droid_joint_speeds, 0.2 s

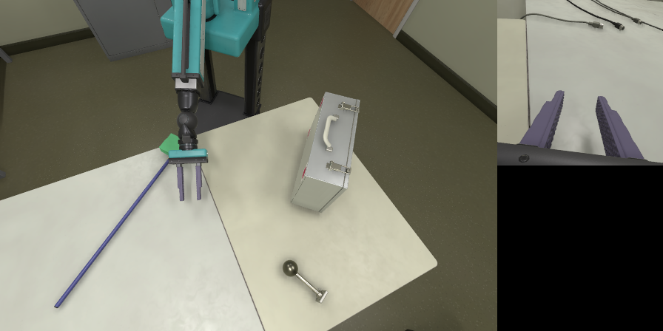R joints -20 63 18 -84 4 -98, 720 267 66, 82 38 -44, 42 -91 0, 47. Torso joints 634. Camera 911 543 825, -44 -15 -88, -36 93 2

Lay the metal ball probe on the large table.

[-0.01, 0.05, 0.098, -0.28, 0.64, 0.00, 0.63, 0.000]
